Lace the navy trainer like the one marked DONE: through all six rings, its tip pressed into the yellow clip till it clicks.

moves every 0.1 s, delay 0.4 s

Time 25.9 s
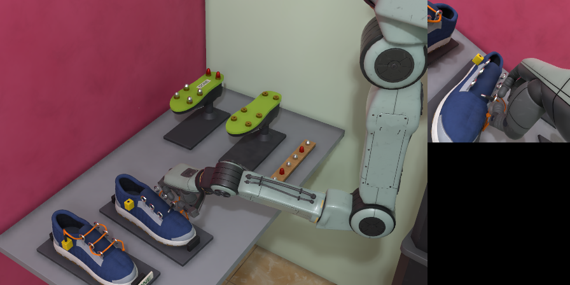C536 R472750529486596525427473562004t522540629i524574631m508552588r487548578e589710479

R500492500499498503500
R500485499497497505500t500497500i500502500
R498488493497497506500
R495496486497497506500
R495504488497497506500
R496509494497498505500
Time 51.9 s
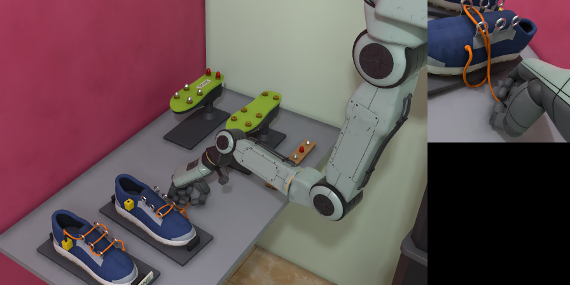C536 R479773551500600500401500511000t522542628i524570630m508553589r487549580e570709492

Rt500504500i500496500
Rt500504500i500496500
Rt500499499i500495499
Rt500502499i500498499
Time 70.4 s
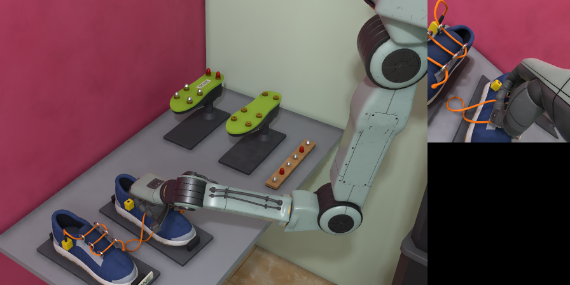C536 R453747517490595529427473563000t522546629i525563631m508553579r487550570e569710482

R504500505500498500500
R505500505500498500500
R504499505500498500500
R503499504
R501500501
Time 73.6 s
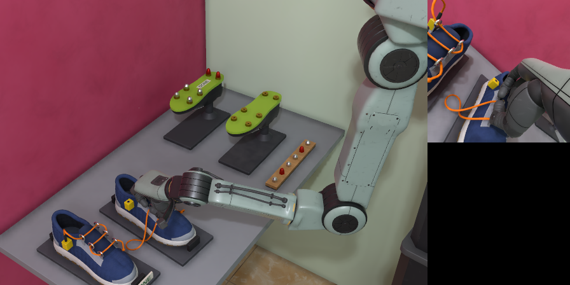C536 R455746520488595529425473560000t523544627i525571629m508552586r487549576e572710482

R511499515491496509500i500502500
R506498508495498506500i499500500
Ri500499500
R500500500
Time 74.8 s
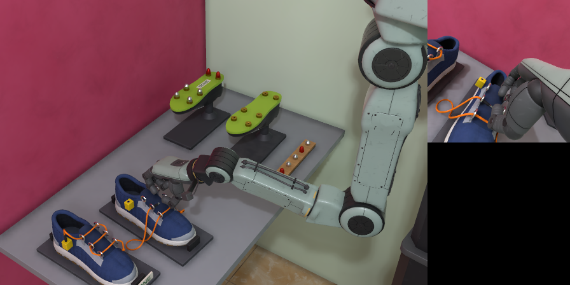C536 R461742527471595510426471560009t523536629i523576631m508552589r487549580e584710480

R496510495496500502500
R499520498
R500526500
R500518500
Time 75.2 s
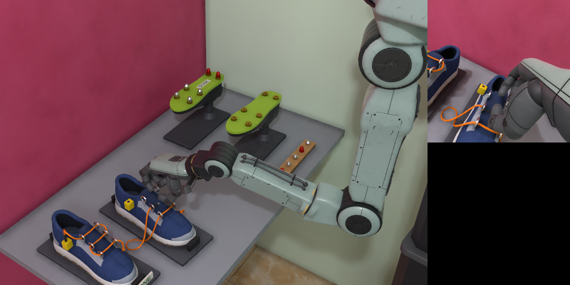C536 R459739525468595505427472562009t523536629i523576631m508552589r487549580e582711481

R500506500
hold
hold
Rt499501500i500498500
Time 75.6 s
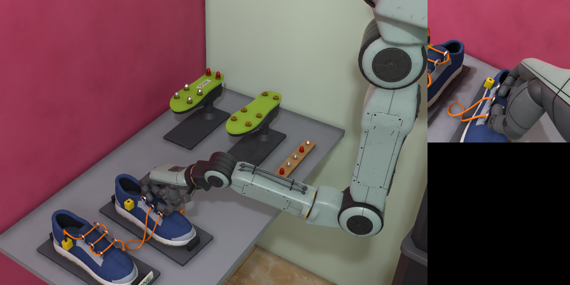C536 R458748524467594502427473563009t523536629i523576631m508552589r487549580e583711481

Rt500504500i501495500
hold
Ri500495500
Rt500502500i500495500
Ri500495500
Rt500503500i501495500
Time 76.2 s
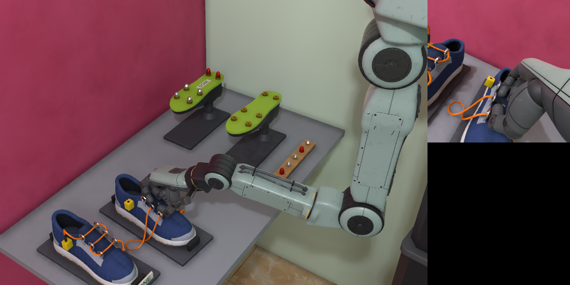C536 R458748524466594502427473563007t522538629i524575631m508552589r487549580e583710481

Rt500504500i501495500
Rt500504500i501495500
Rt500504499i501495499
Rt500502499i500498499r500500499
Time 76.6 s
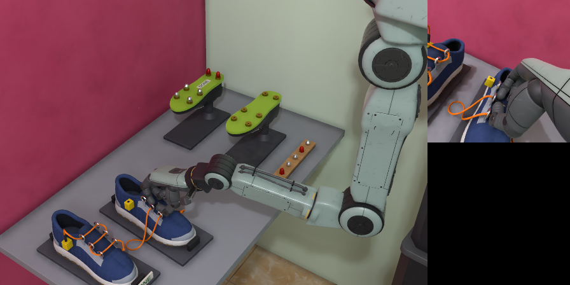C536 R458748523466594502427473563000t523541629i524568631m508552589r487549580e583711481

Rt500504497i500496497m500500498r500500497
Rm500500496r500500496
Rt500504498i501495498
Rt501505498m500500496r500500497
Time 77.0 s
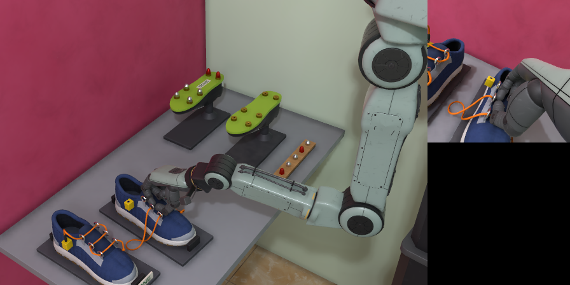C536 R458748524466594502427473563000t522544629i525564631m508552589r487549580e583710481

Rm500500496r500500497
Rt501504499i501496498m500500496r500500497
Rt500505498i501495497m500500496r500500497
R501501500501500500500i501494496m500500496r500501497
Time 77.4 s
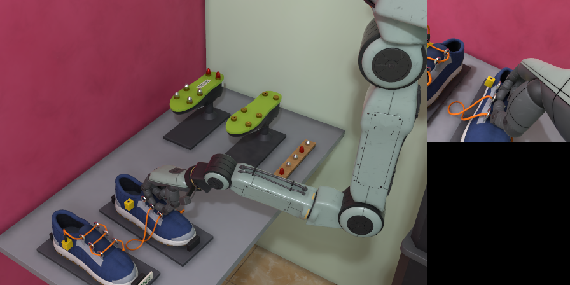C536 R458748524466594502427473563000t522544628i525564631m508552586r487549576e583710481

R502501502506501498500t501506497i501493496m500500496r500501497
R503500504511502496500t501507497m500501497r500501497
R504500505513502496500i501492496m500501498
R503500505512502496500t501505498i501494497m500501498r499501498
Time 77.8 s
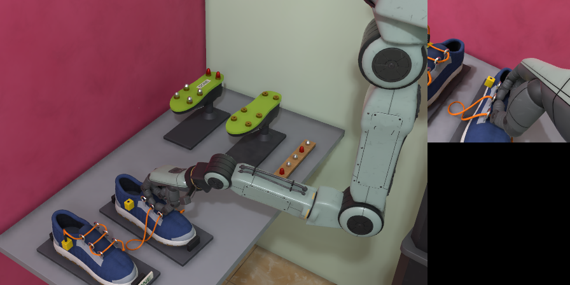C536 R458748524466594502427473563000t523545629i525564631m508552581r487549573e583710481

R502500502507501498500t500505498i501495497m500501499r499502499
Rt500504498
Rm500500502r500500501
hold
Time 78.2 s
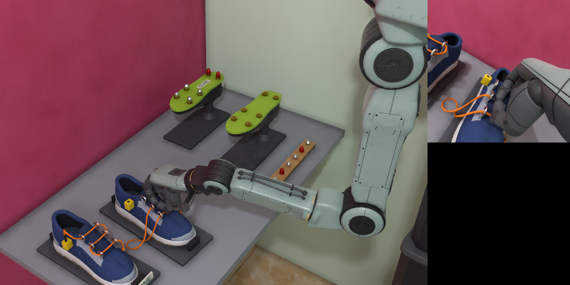C536 R459748526471594516427467560000t522545629i525564631m508553577r487550569e584710481

hold
hold
Ri501496498m500500502r500500501
Rt500501499i500500498m500498504r500499504
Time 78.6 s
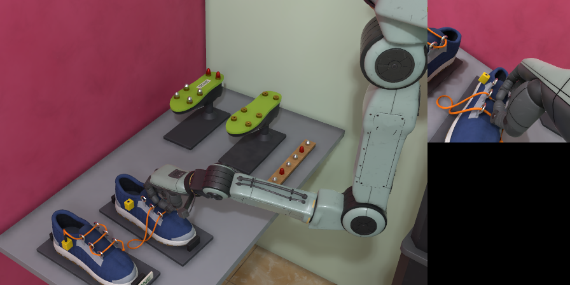C536 R460748527473594522427465559000t522545629i525564631m508554576r486552568e584710481

Rt500498500i499506499m500500505r501497508
Rt500496500i499508499m500499509r501497508
Ri499508500r500499507
Ri499504500m500500506
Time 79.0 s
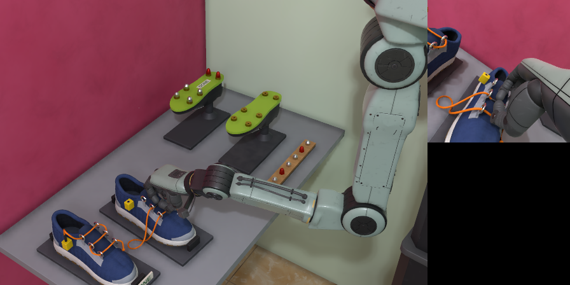C536 R460748527473594522427465559000t522545629i525564631m508554578r486551569e584710481

Ri500501500
hold
hold
hold
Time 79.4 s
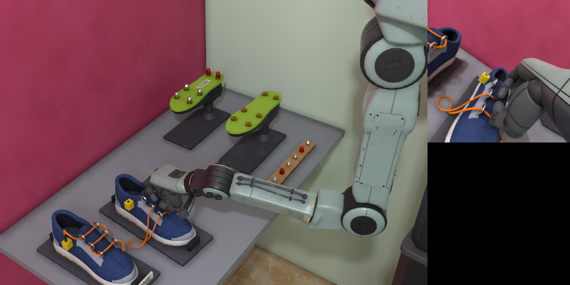C536 R460748527473594522427465559001t522541629i524571630m508552587r487548578e584710481

hold
hold
hold
hold
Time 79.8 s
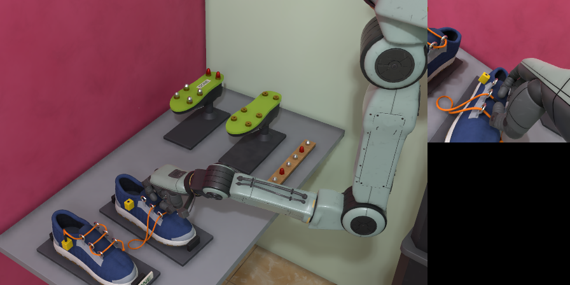C536 R460748527473594522427465559003t522541629i524572630m508553590r486548580e584710481

hold
hold
R498500498497499502500
R497500496494497504500
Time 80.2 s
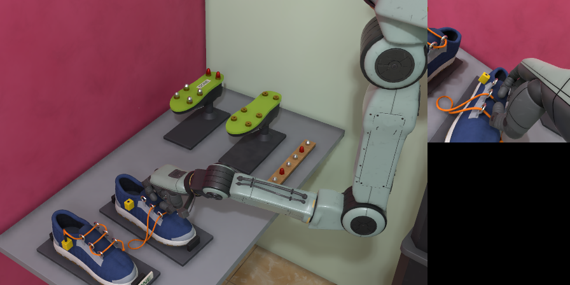C536 R460748527473594522427465559003t522540629i524572630m508553590r486548580e584710481

R497500495492496505500
R497500496492497504500
R498500498
R499500499499500501500
hold
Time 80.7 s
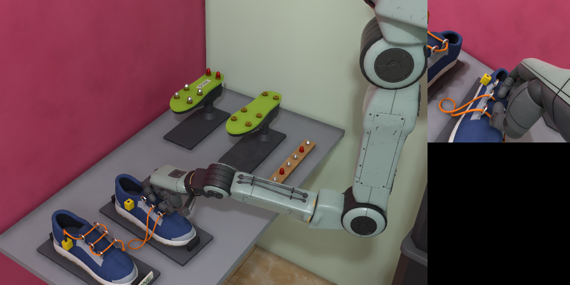C536 R459748525469594517427466559003t522540629i524572630m508553590r486548580e585710480

hold
Rt500502500i500499500
Rt500505500i500495500
Rt500505500
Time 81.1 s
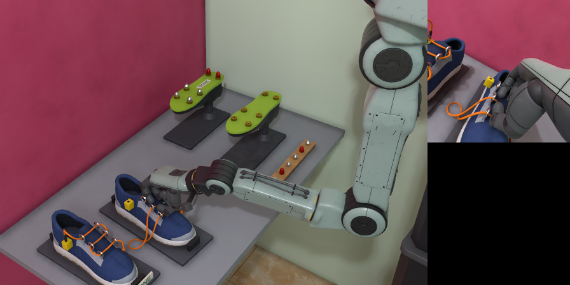C536 R458748524466593509427467559003t522540629i524572630m508553590r486548580e585710480

Rt500504500i500495500
Rt500503500i500495500
Rt500503500i500495500
Rt500499500i500499500
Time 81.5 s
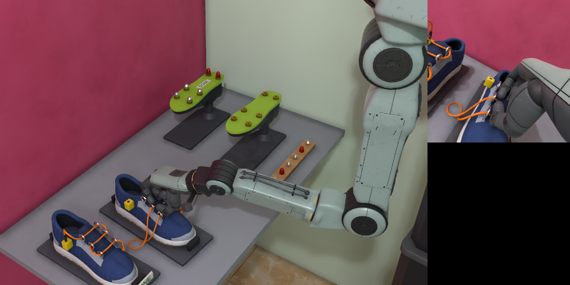C536 R458748524465593509427467560000t522543629i524570631m508553590r486548580e585710480

Rt501503498i501496498m500500499r500500499
Rt501506497i501494496m500500496r500500496
Rt501508496i501492496
Rm500500496r500500496
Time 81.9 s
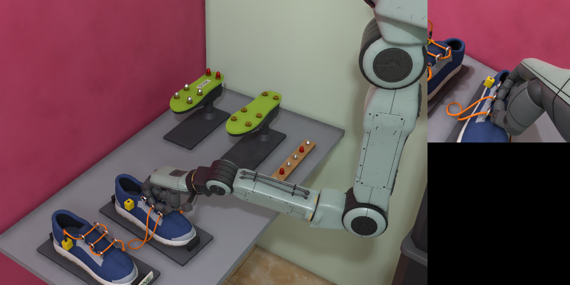C536 R458748524465593509427467560000t522546629i525566632m508553590r486548580e585710480

Rm500500496r500500497
Ri502492495m500500496r500500497
Rm500500496r500501497
Rm500500496r500501497
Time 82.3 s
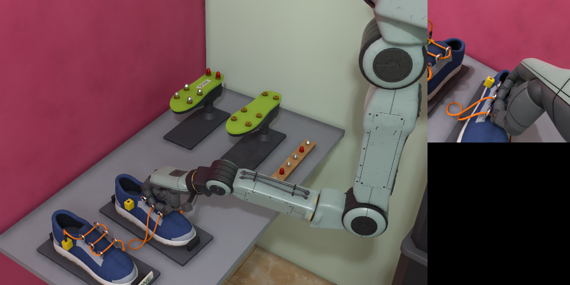C536 R458748524465593509427467560000t522547628i525565631m508553586r486548576e585710480

R500498500
R501486502500501499500m500500497r500501497
R502476504500503497500m500501497r500501497
R501483501500505495500
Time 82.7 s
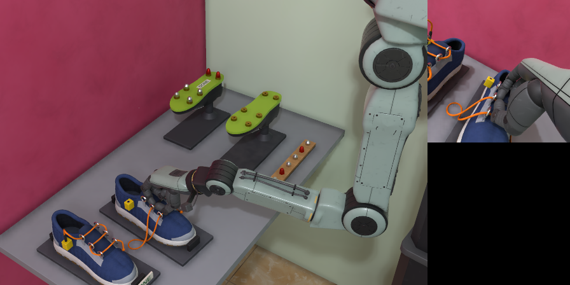C536 R458748524465593509427467560000t522547628i525565631m508553581r486549572e585710480

R499497497500506495500m500501498r500501498
R498510496500505496500
R498519496500503497500
R499514497
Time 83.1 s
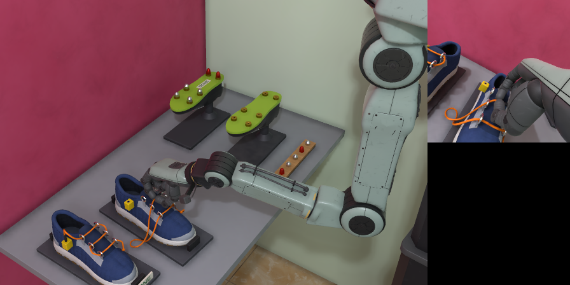C536 R459741525468594510428469562000t522547628i526565631m508553577r486550569e584710480

hold
hold
R500500500
hold
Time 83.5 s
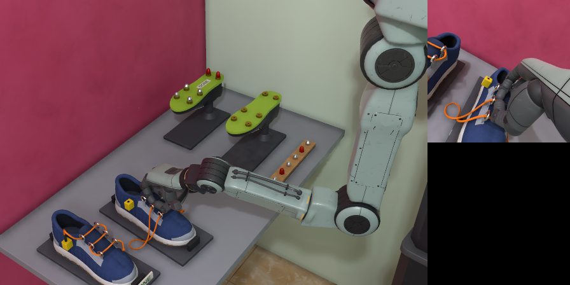C536 R458747523475596512430473566000t522547628i526565631m508554576r486551567e581711481

hold
R501500501497499503500
R503501502494498506500
R505501504
R505500506499499502500
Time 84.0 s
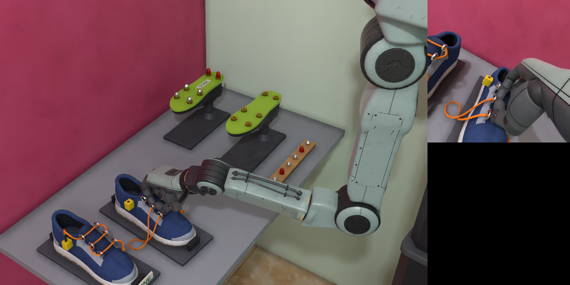C536 R458747523474596512430473566000t522547628i526565631m508554576r486551567e581711481

R504500507501498500500
R505501507502498498500
R506501507503497497500
R506500506504496496500
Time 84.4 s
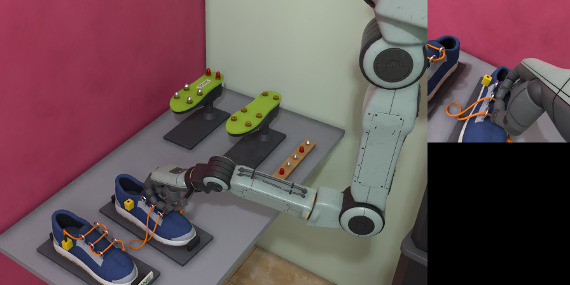C536 R459747524469595506430473566000t522547628i526565631m508554576r486551567e583711481

R503500504503497497500
hold
hold
hold
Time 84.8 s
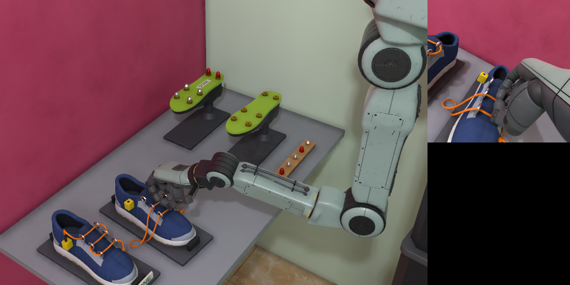C536 R462747527471595508427473562000t522547628i526565631m508554576r486551567e584710480

Rt501506497i501494496m500500501r500500501
Rt501501499i500500498m500499506r500499505
Rt500494500i499506499m499501509r500499506
Rt500492501i499508500m499499511r500497509
Rt499492501i498508500m500499509r500498508
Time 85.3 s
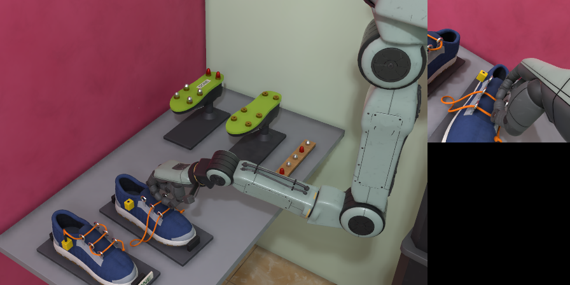C536 R462747528473596510425473561000t522547628i526565631m508554576r486551567e584710480

Rt500496500i499504500
Rt500499500
hold
hold
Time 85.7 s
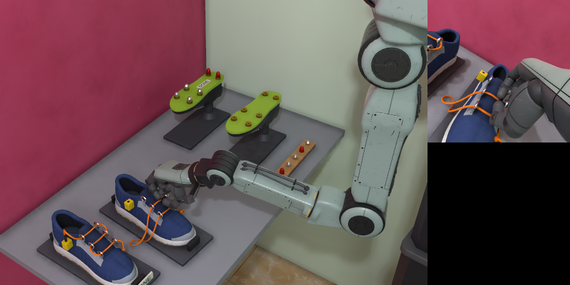C536 R462747528473596510425473561002t522541629i525572631m508553586r486548576e584710480

hold
R499500499500499503500
R498500499501499505500
R499500499
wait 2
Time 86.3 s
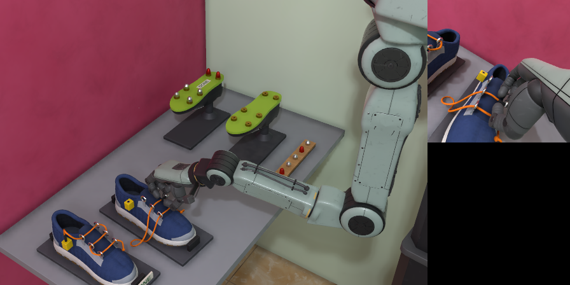C536 R462747528473596510425473561005t522539629i524574630m508552590r486548579e584710480

Rt500502500i500498500
Rt500506500i500495500
Rt500505500
Rt500504500i501495500
Rt500503500i501495500
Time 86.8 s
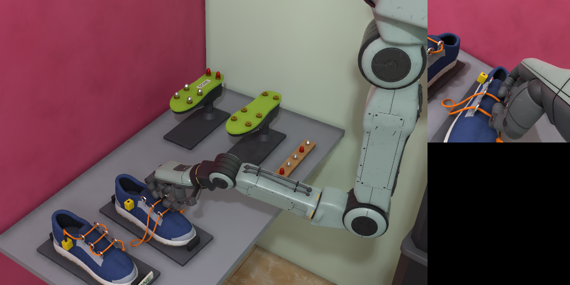C536 R462747528469594510426469560005t522539629i524574630m508552590r486548579e586710480

Ri501495500
Rt500503500i500495500
Rt500501500i500495500
Rt500502499i500498499m500500499
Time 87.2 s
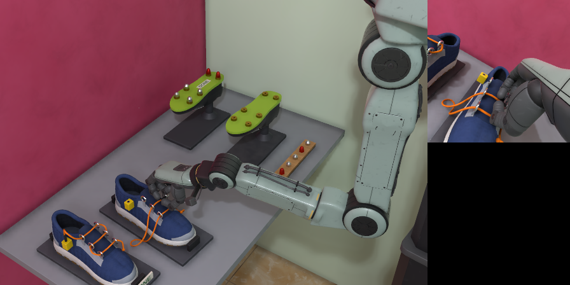C536 R462747528469594510426469560000t522544629i524569631m508552590r486548579e586710480

Rt501505497i501496497m500500497r500501498
Ri501496497m500499496r500500496
Rm500500496
Rm500500496r500500497
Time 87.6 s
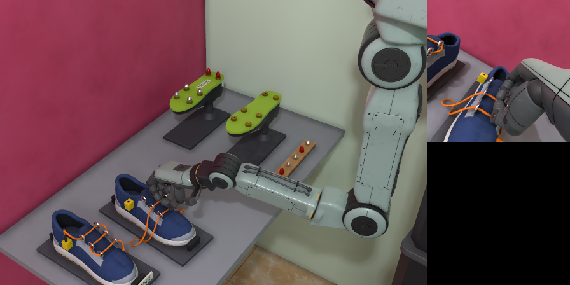C536 R462747528469594510426469560000t522546630i525565632m508552590r486548579e586710480

Rm500500496r500501497
Rm500500497
Rr500501498
R500500501
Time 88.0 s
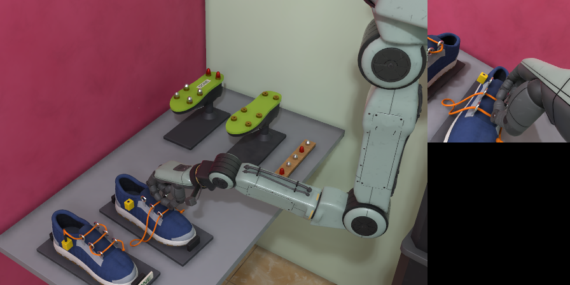C536 R462747528469594510426469560000t522546629i525564631m508552586r486548576e586710480

hold
R501499501
hold
R500500500
hold
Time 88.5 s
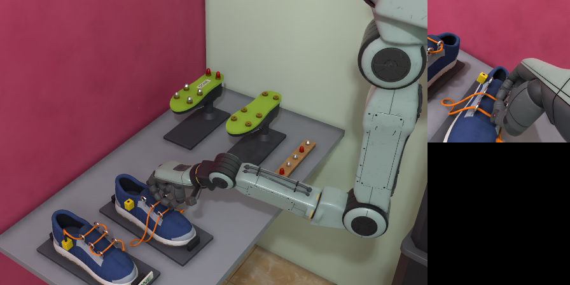C536 R462747528469594510426469560000t522546629i525564631m508552582r486550573e586710480

hold
Rt500502499i500499499m500500502r500499502
Rt500497499i499505499m499501504r500499505
Rt500493500i499509500m499501505r500499506
Rt500493500i499509500m500501504r500500505
Ri499505500m500500503r500500503
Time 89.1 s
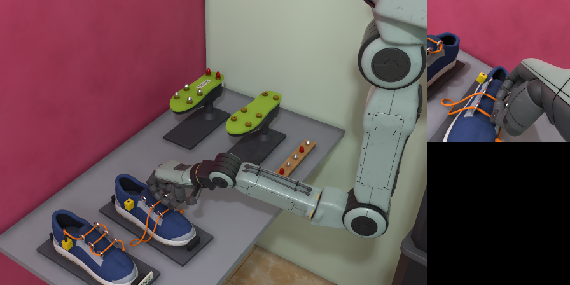C536 R462747528469594510426469560000t522546629i525564631m508552582r486550573e586710480

hold
Rm500499502
hold
hold
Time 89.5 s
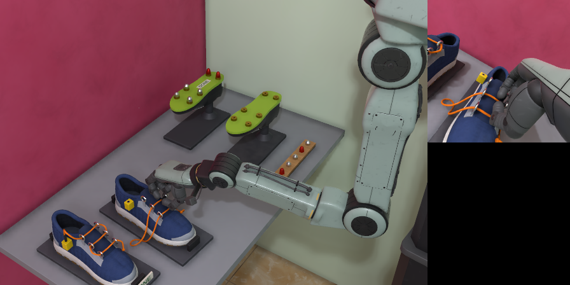C536 R462747528469594510426469560003t522541629i524572631m508553587r486549579e586710480

hold
R500492501497499502500
R501485502494498503500
R506489509493498503500
R510496514493498503500
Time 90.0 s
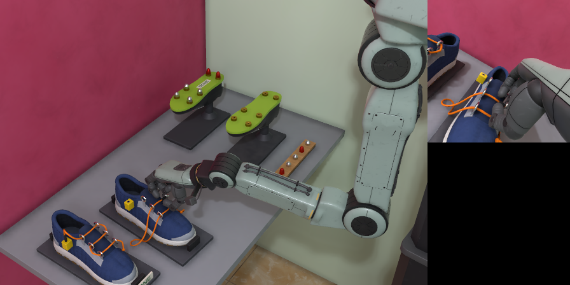C536 R462747528469594510426469560005t522539629i524574630m508552589r486549580e586710480

R509503513493498503500
R506508508494498503500
R503513504
R501515501499500501500
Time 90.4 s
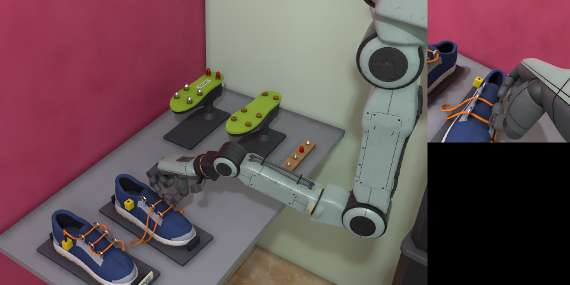C536 R463743530465594501426471560005t522539629i524574630m508552589r486549580e586710479

R500509500
R500503500
hold
hold
